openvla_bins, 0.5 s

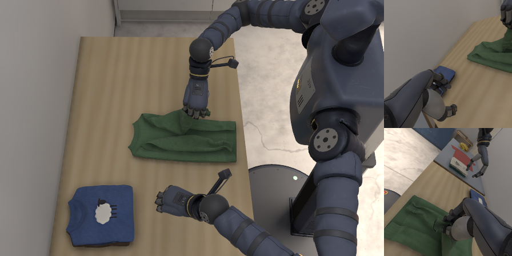R 29 -46 1441, -1 51 86, -12 85 -51, 0, tips 14 36 125, 23 49 125, 4 49 126, -13 47 122, -28 49 109. L -40 216 1244, -5 42 91, 87 46 -17, 40, tips 15 -20 124, 21 -75 126, 4 -74 125, -13 -75 121, -27 -77 109. Base. Camera 1327, 4 -54 -84

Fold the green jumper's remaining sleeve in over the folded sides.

131 166 117 137 159 168 0 128 128 128 128 128 128 128 128 128 128 128 128 128 128 128 128 128 128 128 128 128 106 128 128 128 128 128 128 128 128 128 128 128 128 128 128 128 128 128 128
